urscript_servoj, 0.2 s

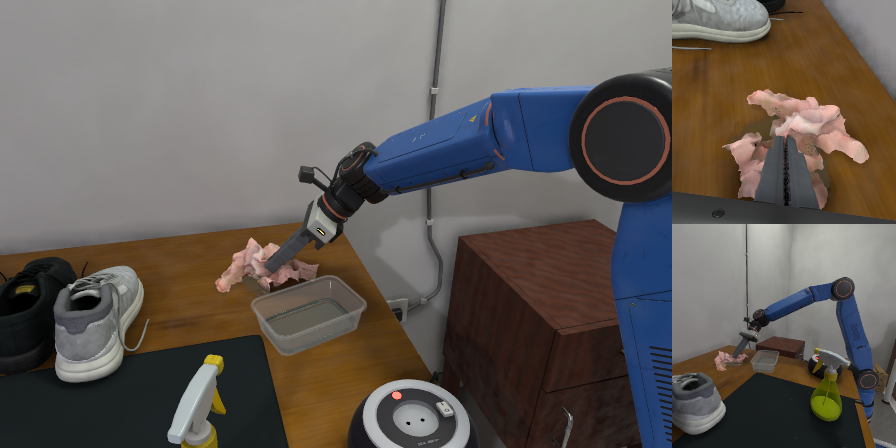R joints 73 20 99 -130 -45 -84, 650 -787 29, 64 -23 -74, -34 -94 -1, 3. Camera 772 83 562, -25 -86 -45, -96 27 1
servoj([1.2659, 0.3408, 1.7210, -2.2750, -0.7844, -1.4597])
rq_move(249)

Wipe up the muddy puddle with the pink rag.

servoj([1.2189, 0.3312, 1.7325, -2.2850, -0.7541, -1.4188])
rq_move(245)
